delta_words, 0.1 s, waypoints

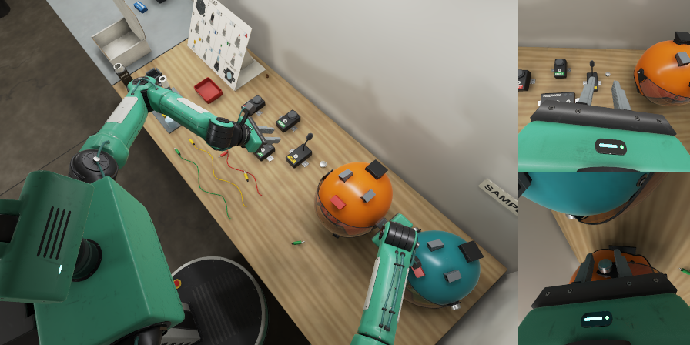R 278 1049 314, 13 91 40, -72 37 -58, 39. L -62 905 592, 68 65 34, 45 0 -90, 33. Base. Camera 1205, -11 89 45, 99 12 0

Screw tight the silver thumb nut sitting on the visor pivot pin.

R left 2 down 1 tipaway 19 ccw 1 tipright 22 L right 0 tipaway 0 B500500500
